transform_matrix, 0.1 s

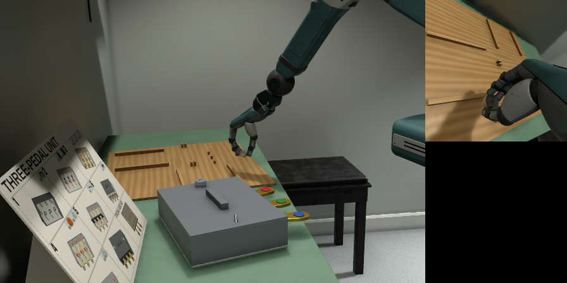R 537 387 860, 0 0 -100, 79 62 0, 20, tips 15 29 124, 24 63 126, 6 64 125. Base. Camera -713 863 1261, 92 -28 -27, -30 -95 -4
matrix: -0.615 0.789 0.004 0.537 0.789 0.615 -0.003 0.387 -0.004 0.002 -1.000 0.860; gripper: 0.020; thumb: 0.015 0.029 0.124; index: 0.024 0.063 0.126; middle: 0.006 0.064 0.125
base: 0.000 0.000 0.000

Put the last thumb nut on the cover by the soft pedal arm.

matrix: -0.679 0.734 0.000 0.483 0.734 0.679 -0.002 0.411 -0.001 -0.001 -1.000 0.868; gripper: 0.005; thumb: 0.017 0.042 0.121; index: 0.023 0.055 0.124; middle: 0.006 0.059 0.123
